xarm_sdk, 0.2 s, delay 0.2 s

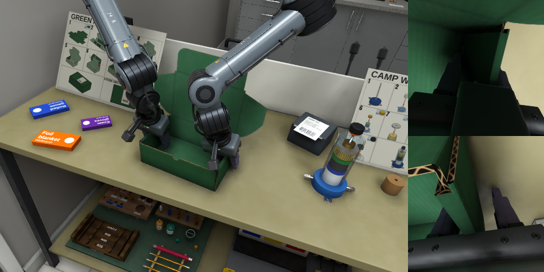R 365 -211 19, -33 7 -94, -20 -98 0, 49. L 400 17 29, -33 24 -91, 19 96 18, 44. Base. Camera 1032 44 599, -78 -13 -61, -23 97 8
right.set_servo_cartesian([364.5, -210.6, 19.4, -179.7, 19.5, -11.7])
right.set_gripper_position(445)
left.set_servo_cartesian([400.0, 17.3, 28.9, 169.0, -21.5, 172.7])
left.set_gripper_position(399)
base.move(0.0, 0.0, 0.0)

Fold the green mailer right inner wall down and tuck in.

right.set_servo_cartesian([355.2, -208.1, 8.2, -180.2, 22.0, -11.9])
right.set_gripper_position(633)
left.set_servo_cartesian([398.6, 24.1, 28.7, 169.7, -21.5, 172.5])
left.set_gripper_position(213)
